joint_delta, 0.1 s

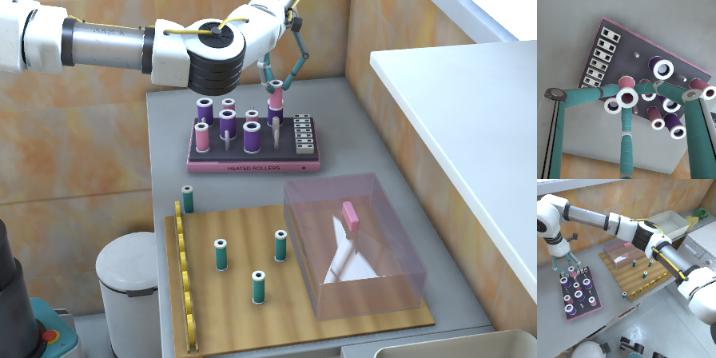R joints 76 46 -61 71 -106 103 69, 624 -306 996, -1 0 -100, -66 75 1, 24, tips 0 -18 199, 16 9 199, -16 9 199. Torso joints 391. Base. Camera -328 -1226 1678, 58 57 -58, 71 -71 0

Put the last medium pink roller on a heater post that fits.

R488491497490493479496485t500510497i486491495m512494496 B500500500
